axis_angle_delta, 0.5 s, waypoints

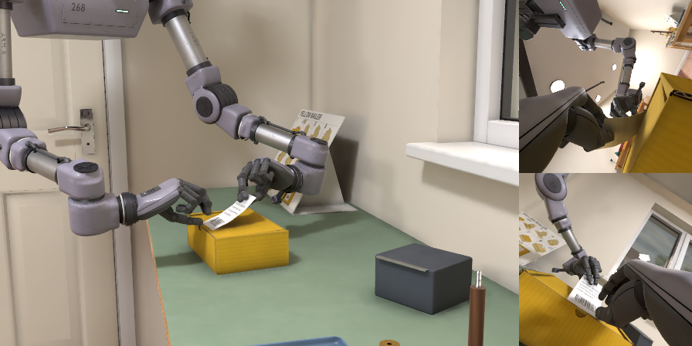R 400 -29 901, 42 70 -58, 29 50 82, 11, tips 15 34 124, 22 60 125, 5 60 125, -11 40 66, -27 37 60. L 431 75 922, 23 -88 -43, 45 48 -75, 0, tips 15 -39 124, 21 -50 126, 5 -50 125, -12 -43 56, -28 -40 51. Base. Camera 1240 -899 1180, -61 78 -16, 79 62 -1

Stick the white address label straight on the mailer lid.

right position: 0.0 0.0 0.0; gripper: 1.1; thumb: 0.0 0.0 0.0; index: 0.0 0.1 0.0; middle: 0.0 0.0 0.0; ring: 0.0 0.0 0.0; little: 0.0 0.0 0.1
left position: 0.5 0.6 -1.9; rotation: 0.97 0.19 -0.17 0.1; thumb: 0.1 -1.2 -0.4; index: -0.1 0.6 -0.2; middle: 0.0 0.3 -0.1; ring: 0.0 0.0 0.0; little: 0.0 0.0 0.0
base: 0.0 0.0 0.0
